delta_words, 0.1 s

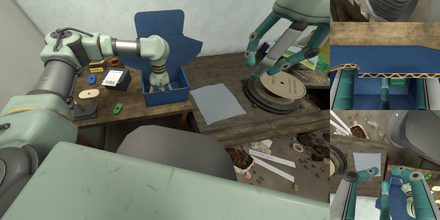R 212 157 209, 0 100 0, -98 0 21, 34, tips 0 -25 146, 22 13 147, -22 13 147. L -24 462 380, 2 99 -12, -76 -6 -64, 60, tips 0 38 147, 33 -19 147, -33 -19 147. Base. Camera 484, 0 85 53, 100 0 0

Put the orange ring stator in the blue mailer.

R right 0 tipaway 0 open 1t500500500i500500500m500500500 L up 6 open 1t500500500i501500500m500500500
